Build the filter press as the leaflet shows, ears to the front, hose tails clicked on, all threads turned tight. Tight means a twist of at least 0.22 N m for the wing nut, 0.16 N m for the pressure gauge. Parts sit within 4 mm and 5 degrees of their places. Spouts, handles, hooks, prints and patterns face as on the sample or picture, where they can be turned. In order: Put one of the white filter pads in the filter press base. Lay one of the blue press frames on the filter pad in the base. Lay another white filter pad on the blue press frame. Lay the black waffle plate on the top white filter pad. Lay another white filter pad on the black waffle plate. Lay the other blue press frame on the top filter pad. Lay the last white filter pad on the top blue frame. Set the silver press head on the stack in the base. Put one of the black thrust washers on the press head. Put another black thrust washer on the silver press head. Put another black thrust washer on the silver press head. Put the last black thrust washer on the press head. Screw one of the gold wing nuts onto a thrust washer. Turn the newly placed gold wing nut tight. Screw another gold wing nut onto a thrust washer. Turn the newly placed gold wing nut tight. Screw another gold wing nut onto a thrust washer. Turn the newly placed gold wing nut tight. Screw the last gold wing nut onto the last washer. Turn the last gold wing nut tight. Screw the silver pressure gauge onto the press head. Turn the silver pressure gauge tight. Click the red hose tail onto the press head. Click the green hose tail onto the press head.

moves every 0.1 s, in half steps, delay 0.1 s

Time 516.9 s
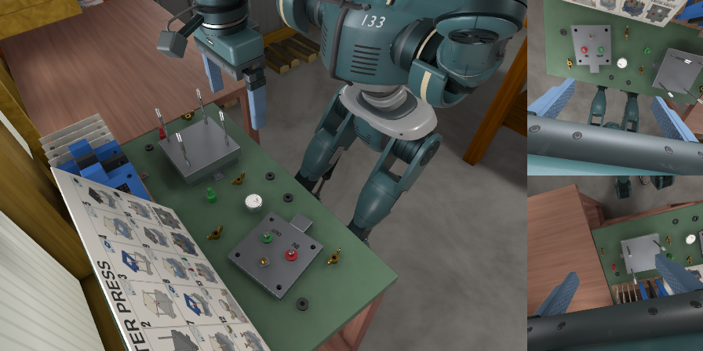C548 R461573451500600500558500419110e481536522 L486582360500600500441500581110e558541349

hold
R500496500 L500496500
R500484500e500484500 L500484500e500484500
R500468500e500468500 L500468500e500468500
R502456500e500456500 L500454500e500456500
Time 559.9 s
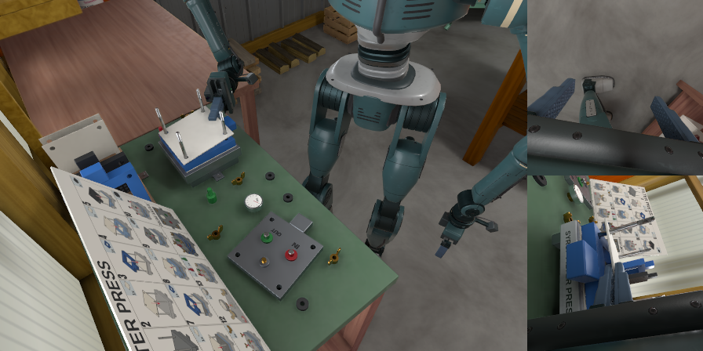C548 R459642423485508402492401493002e444571504 L632759395500600500440500420110e647631393

hold
R500500500500500500510
R500500500500500500506
hold
hold
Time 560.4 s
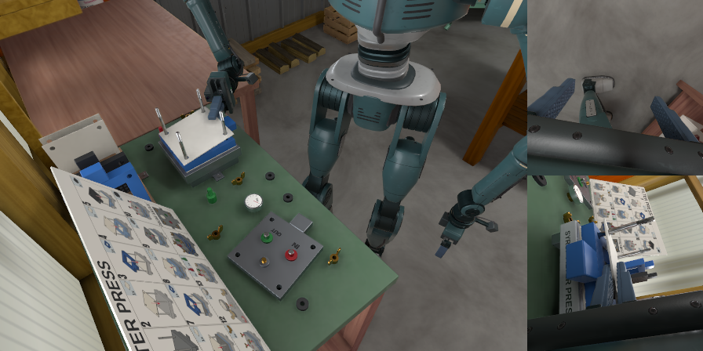C548 R459641423485508402492401493006e444571504 L632759395500600500440500420110e647631393

R501500504
R504498512
R510498525
R515498536
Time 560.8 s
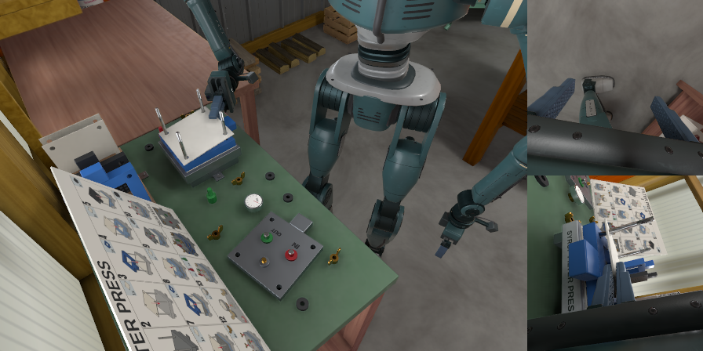C548 R460641426485508402492401493006e444570504 L632759395500600500440500420110e647631393

R508496543500502498500
R496494543499504494500
R469490541498510488500
R434486534497516480500
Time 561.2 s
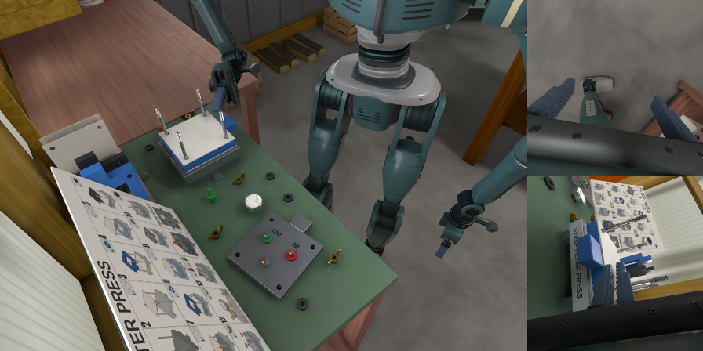C548 R459640435481508402487401494006e446566507 L632759395500600500440500420110e647631393

R409484529494520475500e514464530
R399484526494522471500e518466528
R397482529494524471500
R397484529496524470500
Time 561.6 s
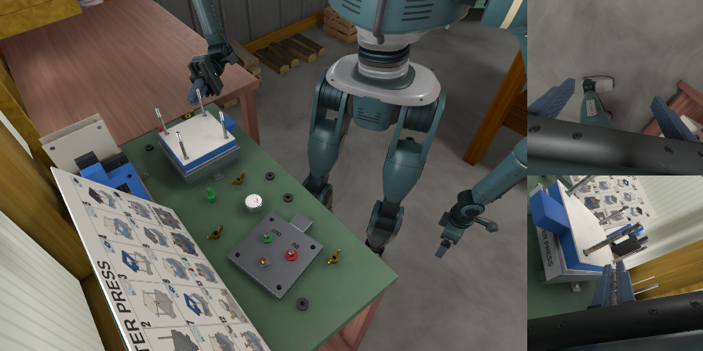C548 R438637441469510406468405501006e449559512 L632759395500600500440500420110e648631393

R400484524496526470500
R410484519496526470500
R424484509496524470500
R440484492496524470500
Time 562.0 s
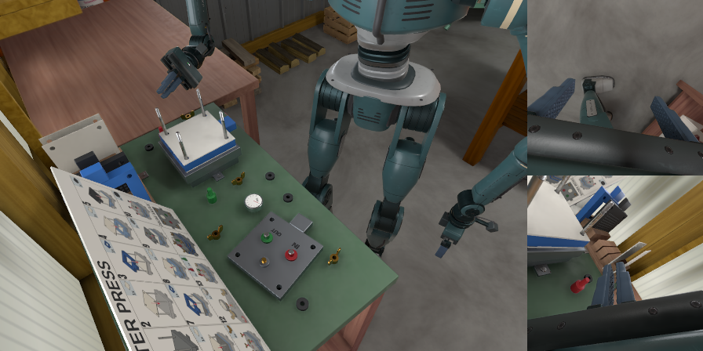C548 R419633445455515412449415511006e452553515 L632759395500600500440500420110e648631393

R458484476496524470520
R477486463496524470500
R486486458496526470500
R490486455496526470500
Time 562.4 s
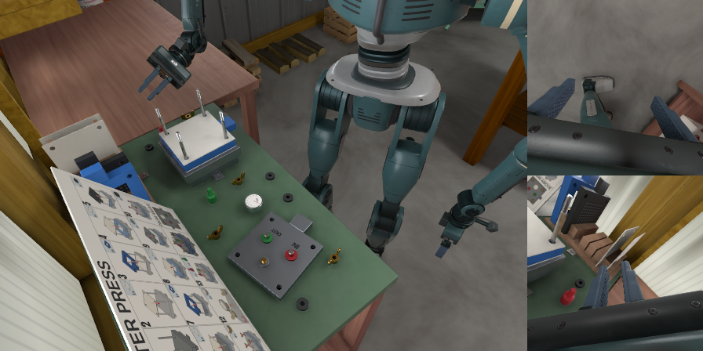C548 R413630438444524421435428525026e453552517 L632759395500600500440500420110e648631393

R491486453494524471500
R491488453494524471500
R489488453496524468500
R490488455496524470500
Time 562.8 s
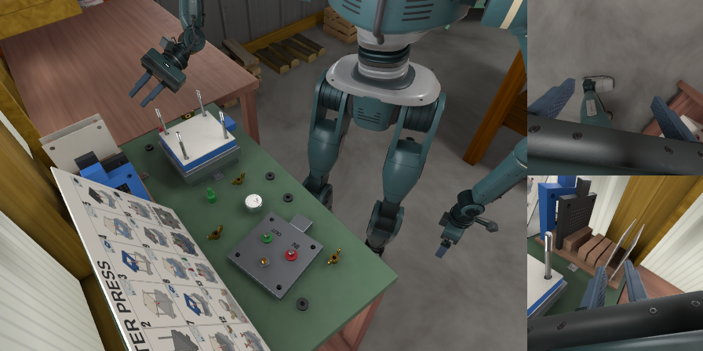C548 R410627428436534431427444540026e452553516 L632759395500600500440500420110e648631393

R492488455496524470500
R492490455496524470500
R491486449496524468500
R494484440496524468500
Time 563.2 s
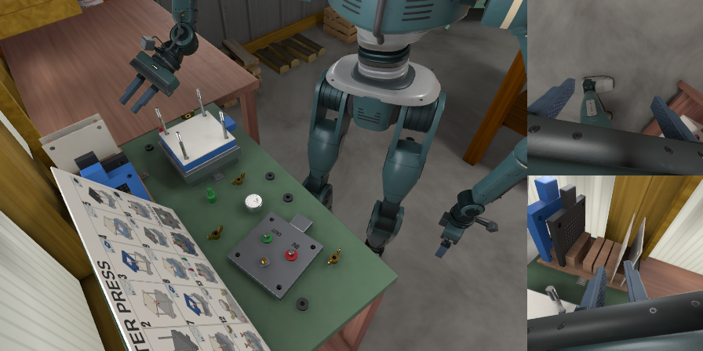C548 R408624418434545441425462554026e449556512 L632759395500600500440500420110e648631393

R496482428496526468500
R496480416496526470500
R499476405496524470500
R500474399496524470500e465556408
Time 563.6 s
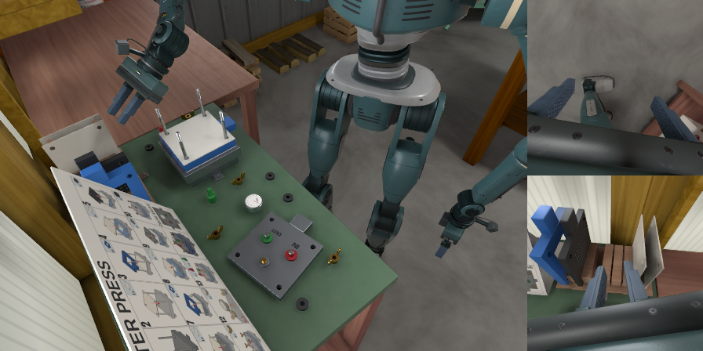C548 R407620401435558451430480569026e442568500 L632759395500600500440500420110e648631393

R500476403496522470500e472546403
R501474409496520474500
R502482429497516478500
R502484445498512484500
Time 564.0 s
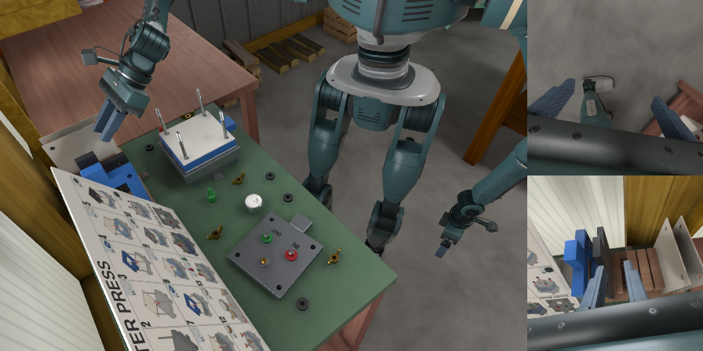C548 R407615382441569458439495579026e438576480 L632759395500600500440500420110e648631393

R499492466499508490500
R499496482
R499498492
R500498498500502500500
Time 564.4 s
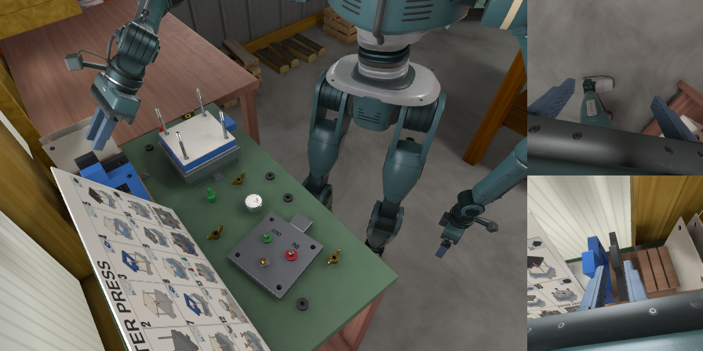C548 R407614377442571460441498581026e437577474 L632759395500600500440500420110e648631393

hold
hold
hold
R493508497
R487516492
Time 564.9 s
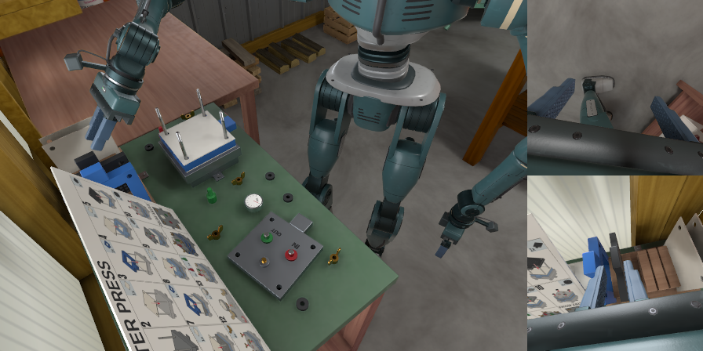C548 R407614377442571460442498581026e437577473 L632759395500600500440500420110e648631393

R480526487
R477530483
R477530483
R480524485
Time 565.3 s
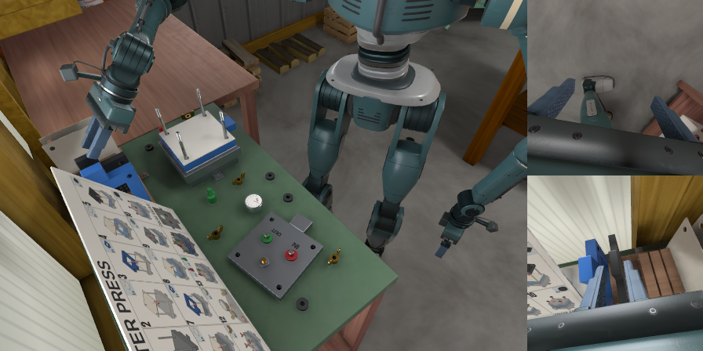C548 R403619374442571460442498581026e438579470 L632759395500600500440500420110e648631393

R486518488
R491512493498500500500
R495506497
R498502498
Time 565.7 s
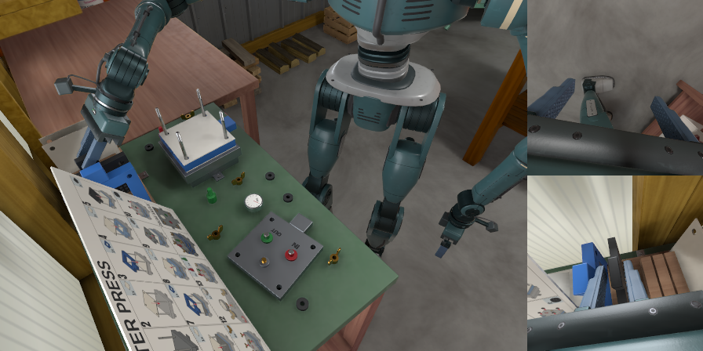C548 R400623372442571460442499581026e438581469 L632759395500600500440500420110e648631393

hold
hold
R500500500500500500474
hold
hold
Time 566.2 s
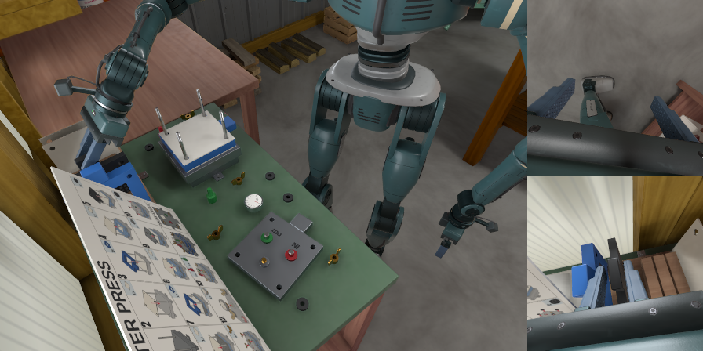C548 R400623372442571460442499581017e438581469 L632759395500600500440500420110e648631393

hold
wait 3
R500492500
R500482500
R500462500
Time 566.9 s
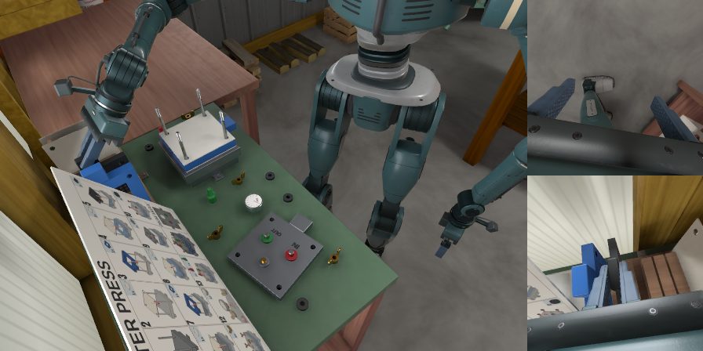C548 R400623372442571460442498581014e438580469 L632759395500600500440500420110e648631393

R500450500
R502446500500498502500
R502450500501496506500
R506458501502490514500
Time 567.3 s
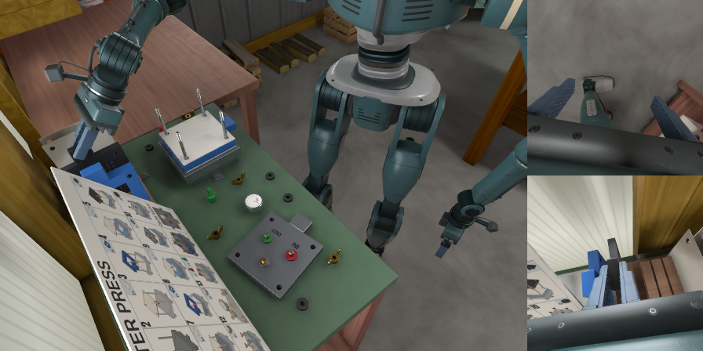C548 R400613372442571460441498581014e437578469 L632759395500600500440500420110e648631393

R508468503503484522500
R513478504504480528500
R514480502504478532500
R516480502504478532500
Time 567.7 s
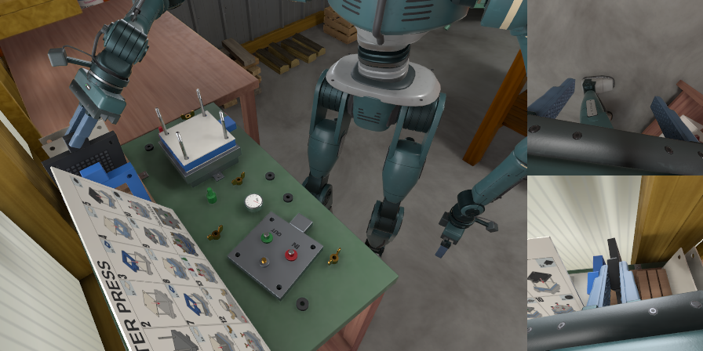C548 R402607372436562454434485573014e437576473 L632759395500600500440500420110e648631393

R516478502504476530500
R515478504504476530500
R517480504504478532500
R516482502504478532500
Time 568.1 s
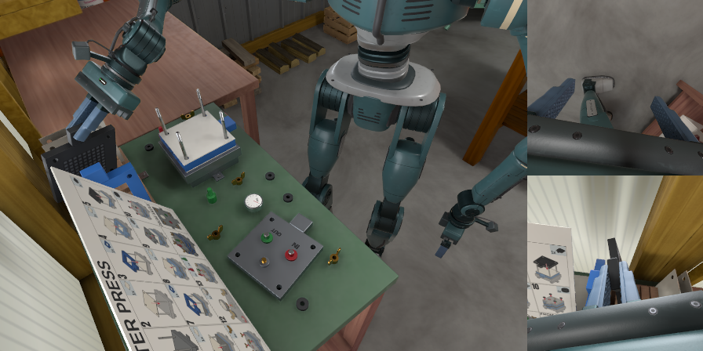C548 R405603372432549445427467560014e437575478 L632759395500600500440500420110e648631393

R516480502504478532500
R516478502504478532500
R519478503507478533500
R521480505507478533500
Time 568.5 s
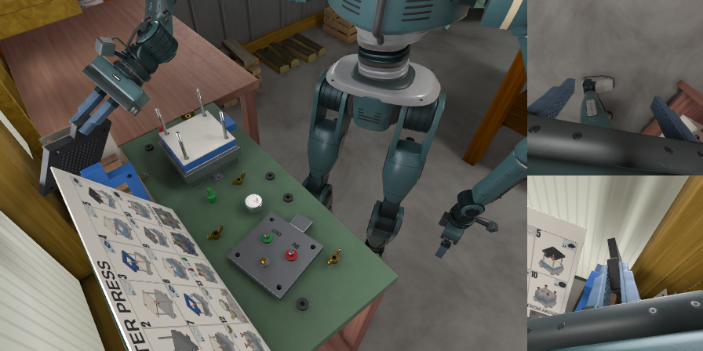C548 R408599373432535435428449547014e438574483 L632759395500600500440500420110e648631393

R522484511504478532500
R526490525504476532500
R528498540504478532500
R532506558504478532500
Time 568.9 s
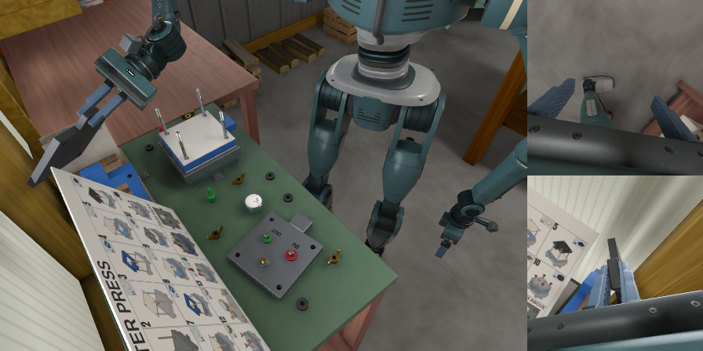C548 R413596376438523425435431533014e440571493 L632759395500600500440500420110e648631393

R538512567504478532500
R541516573505478534500
R543516575505478534500
R543516575504478532500
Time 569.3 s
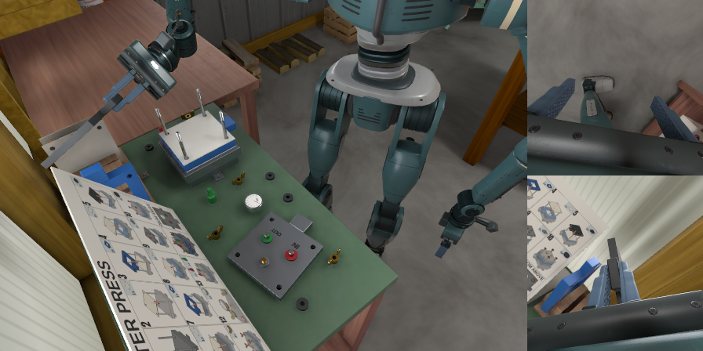C548 R422599390447513416449417520014e446562507 L632759395500600500440500420110e648631393

R541516575505478534500
R541516573505478534500
R541516573503478534500
R543516573503478532500
